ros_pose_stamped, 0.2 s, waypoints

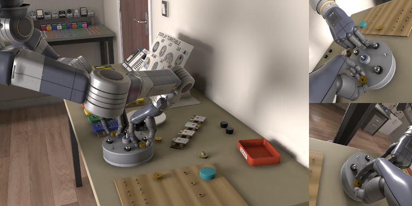R 468 -43 65, 0 -1 -100, -91 42 0, 16, tips 14 32 124, 24 63 125, 6 62 125, -10 40 65, -21 39 58. L 381 60 64, 0 1 -100, -91 42 1, 16, tips 15 -32 124, 23 -64 125, 6 -62 124, -10 -40 62, -21 -40 55. Base. Camera 345 -1062 596, 15 92 -36, 99 -17 -2
right_pose: {position: {x: 0.4681, y: -0.0426, z: 0.0653}, orientation: {x: 0.541, y: -0.841, z: 0.003, w: 0.001}}
right_gripper: {position: 0.0159}
right_thumb: {thumb_x: 0.0142, thumb_y: 0.0316, thumb_z: 0.1237}
right_index: {index_x: 0.0239, index_y: 0.0635, index_z: 0.1254}
right_middle: {middle_x: 0.0065, middle_y: 0.0616, middle_z: 0.1247}
right_ring: {ring_x: -0.0097, ring_y: 0.0404, ring_z: 0.0646}
right_little: {little_x: -0.0211, little_y: 0.0395, little_z: 0.0583}
left_pose: {position: {x: 0.3814, y: 0.0598, z: 0.0645}, orientation: {x: -0.540, y: 0.842, z: 0.005, w: 0.000}}
left_gripper: {position: 0.0160}
left_thumb: {thumb_x: 0.0154, thumb_y: -0.0319, thumb_z: 0.1239}
left_index: {index_x: 0.0233, index_y: -0.0643, index_z: 0.1253}
left_middle: {middle_x: 0.0060, middle_y: -0.0615, middle_z: 0.1242}
left_ring: {ring_x: -0.0096, ring_y: -0.0400, ring_z: 0.0617}
left_little: {little_x: -0.0208, little_y: -0.0399, little_z: 0.0552}
base: {forward: 0.0000, left: 0.0000, turn_left: 0.000}

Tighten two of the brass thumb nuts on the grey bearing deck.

right_pose: {position: {x: 0.4688, y: -0.0438, z: 0.0656}, orientation: {x: 0.346, y: -0.938, z: 0.000, w: 0.000}}
right_gripper: {position: 0.0003}
right_thumb: {thumb_x: 0.0162, thumb_y: 0.0436, thumb_z: 0.1197}
right_index: {index_x: 0.0229, index_y: 0.0565, index_z: 0.1234}
right_middle: {middle_x: 0.0055, middle_y: 0.0556, middle_z: 0.1226}
right_ring: {ring_x: -0.0097, ring_y: 0.0404, ring_z: 0.0615}
right_little: {little_x: -0.0201, little_y: 0.0395, little_z: 0.0553}
left_pose: {position: {x: 0.3813, y: 0.0595, z: 0.0649}, orientation: {x: -0.345, y: 0.939, z: 0.002, w: -0.003}}
left_gripper: {position: 0.0004}
left_thumb: {thumb_x: 0.0171, thumb_y: -0.0472, thumb_z: 0.1192}
left_index: {index_x: 0.0223, index_y: -0.0543, index_z: 0.1223}
left_middle: {middle_x: 0.0060, middle_y: -0.0575, middle_z: 0.1221}
left_ring: {ring_x: -0.0096, ring_y: -0.0400, ring_z: 0.0587}
left_little: {little_x: -0.0208, little_y: -0.0399, little_z: 0.0532}
base: {forward: 0.0001, left: -0.0001, turn_left: 0.000}
